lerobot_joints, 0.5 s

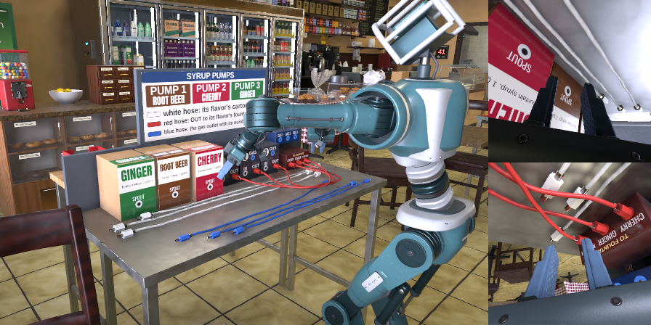R joints 95 28 -110 102 -121 89 -59, 524 -172 922, 43 -39 -82, 67 74 1, 28. L joints 97 62 -111 108 -128 76 -80, 515 383 922, 42 39 -82, -70 71 -2, 28. Torso joints 390. Base. Camera -480 1197 1326, 71 -65 -27, -68 -74 2
{"right_j1.pos": 95.2, "right_j2.pos": 28.2, "right_j3.pos": -109.8, "right_j4.pos": 102.0, "right_j5.pos": -120.8, "right_j6.pos": 88.8, "right_j7.pos": -59.1, "right_grip.pos": 26, "left_j1.pos": 96.5, "left_j2.pos": 62.2, "left_j3.pos": -111.5, "left_j4.pos": 108.1, "left_j5.pos": -128.1, "left_j6.pos": 75.9, "left_j7.pos": -79.9, "left_grip.pos": 26, "t1.pos": 389.7, "forward.pos": 0.0, "left.pos": 0.0, "turn_left.pos": 0.0}

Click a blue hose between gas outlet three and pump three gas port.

{"right_j1.pos": 93.4, "right_j2.pos": 17.5, "right_j3.pos": -106.6, "right_j4.pos": 97.4, "right_j5.pos": -110.4, "right_j6.pos": 101.7, "right_j7.pos": -37.7, "right_grip.pos": 26, "left_j1.pos": 96.7, "left_j2.pos": 74.1, "left_j3.pos": -110.5, "left_j4.pos": 106.8, "left_j5.pos": -127.1, "left_j6.pos": 82.6, "left_j7.pos": -73.9, "left_grip.pos": 26, "t1.pos": 386.1, "forward.pos": -0.1, "left.pos": 0.0, "turn_left.pos": 0.0}
